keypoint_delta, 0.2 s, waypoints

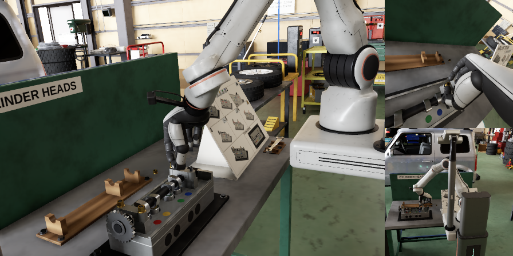R -72 357 823, -15 99 -5, -28 1 96, 8, tips 24 45 155, 25 88 156, 9 61 105, -14 58 92, -31 56 84. Base. Camera 476, -2 29 96, 100 6 0

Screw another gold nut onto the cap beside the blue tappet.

R485499491531503518534502509t500500500i500499500m500501501r500499502l500500500 B500500500
